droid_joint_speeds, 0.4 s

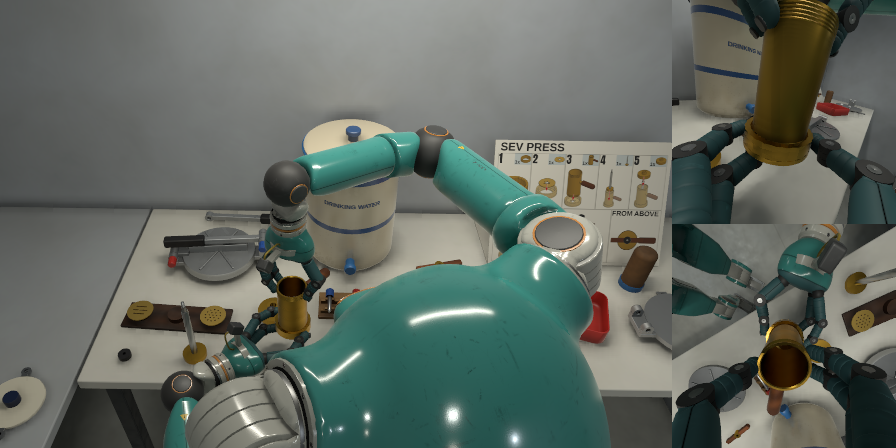R joints 95 30 -65 108 89 -97 65, 357 29 194, 1 0 -100, 84 54 1, 47, tips 0 -33 145, 12 31 146, -12 31 147. L joints 7 18 -9 108 -80 65 -161, 352 34 89, 17 -99 -4, -98 -17 13, 44, tips 0 34 144, 12 -45 147, -12 -9 140. Torso joints 469. Base. Camera -262 311 906, 66 -40 -64, -51 -86 1

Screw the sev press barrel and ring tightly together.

[0.00, 0.00, 0.00, 0.00, 0.00, 0.00, 0.00, 0.75, 0.000, 0.000, 0.000, 0.000, 0.000, 0.000, 0.000, 0.000, 0.000, 0.00, 0.00, 0.01, -0.01, 0.01, 0.01, -0.01, 0.61, 0.000, 0.083, 0.024, 0.000, -0.113, 0.027, 0.000, -0.009, 0.001, 0.000, 0.000, 0.000, 0.000]
